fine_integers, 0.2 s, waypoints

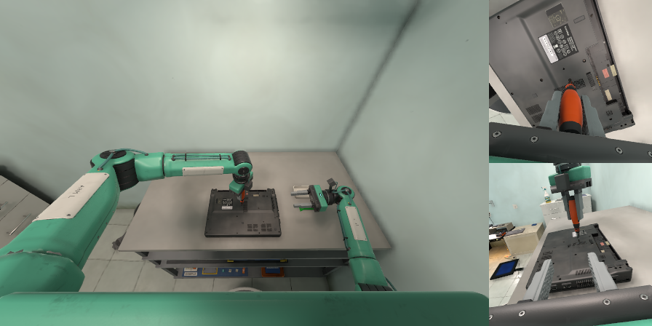R 525 -229 119, 0 99 -12, 100 1 0, 50. L 546 11 127, 0 0 -100, 83 -55 0, 26. Base. Head 0 46. Camera 135 -1 760, 69 0 -72, 0 -100 0
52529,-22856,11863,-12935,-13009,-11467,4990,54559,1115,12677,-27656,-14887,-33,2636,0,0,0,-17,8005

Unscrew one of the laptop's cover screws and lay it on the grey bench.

52570,-22854,11830,-12936,-13001,-11461,4990,54454,1152,12189,-22744,-21690,0,0,-12,-14,0,-11,8006
